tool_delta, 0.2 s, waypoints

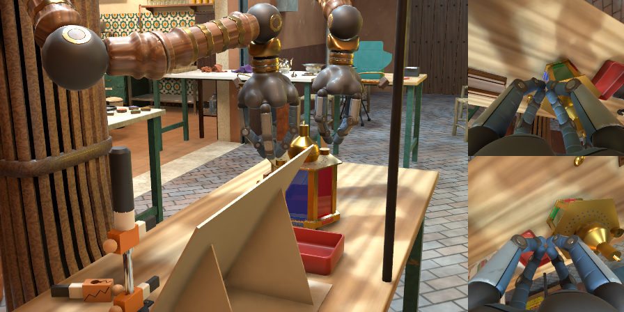R 80 282 1169, 6 100 5, 99 -5 -16, 9, tips 0 -14 179, 14 0 179, -1 15 179, -14 0 179. L 246 283 1306, -8 100 -5, 63 1 -78, 9, tips 0 14 179, 14 0 179, 0 -15 179, -13 0 178. Base. Camera 474, 0 24 97, 100 2 0

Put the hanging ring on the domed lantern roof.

R495496490499501499513t500491500i509500500m501508500r491500500 L506496495499500494514t500509500i509500500m500492500r490500501 B500500500
